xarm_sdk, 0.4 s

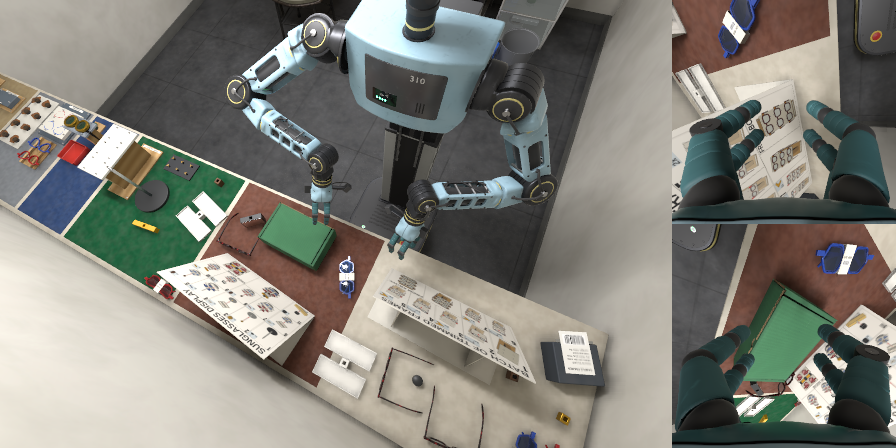R 377 -145 169, 37 0 -93, 80 50 32, 70, tips 18 -43 131, 19 43 131, -19 43 131, -19 -43 131. L 373 147 167, 37 0 -93, -90 25 -36, 46, tips 19 31 131, 19 -32 131, -19 -31 131, -19 31 131. Base. Camera 661 179 1112, -26 -25 -93, -46 88 -11
right.set_servo_cartesian([377.1, -144.8, 169.0, 160.9, 10.8, 118.1])
right.set_gripper_position(530)
right.move_thumb(18.2, -42.7, 130.7)
right.move_index(18.6, 43.1, 130.8)
right.move_middle(-18.6, 42.8, 130.7)
right.move_ring(-18.6, -43.2, 131.1)
left.set_servo_cartesian([372.5, 147.1, 166.9, -158.7, 5.5, -103.7])
left.set_gripper_position(352)
left.move_thumb(18.7, 30.9, 131.2)
left.move_index(18.6, -31.5, 131.4)
left.move_middle(-18.6, -31.2, 130.9)
left.move_ring(-18.6, 30.8, 131.4)
base.move(0.0, 0.0, 0.0)

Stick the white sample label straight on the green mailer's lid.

right.set_servo_cartesian([377.2, -144.4, 169.0, 160.8, 10.7, 118.1])
right.set_gripper_position(531)
right.move_index(18.6, 43.4, 130.8)
right.move_ring(-18.6, -42.8, 130.8)
left.set_servo_cartesian([372.6, 147.5, 166.8, -158.8, 5.6, -103.7])
left.set_gripper_position(350)
left.move_thumb(18.7, 30.7, 131.1)
left.move_index(18.6, -31.7, 131.3)
left.move_middle(-18.6, -31.3, 130.9)
left.move_ring(-18.6, 30.8, 131.5)
base.move(-4.3, 81.4, 0.0)
